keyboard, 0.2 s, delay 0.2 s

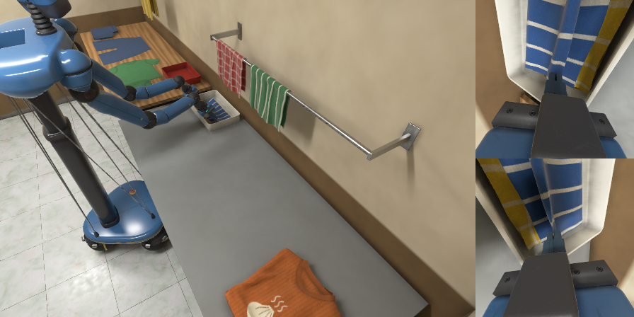R -163 1074 1491, 48 83 28, 72 -55 42, 3. L -283 1074 1699, 48 83 28, -72 56 -42, 2. Base. Camera 1133, -1 70 72, 100 1 0

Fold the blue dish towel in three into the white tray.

R> a1 f1 s1 z3 L> a1 s1 x2
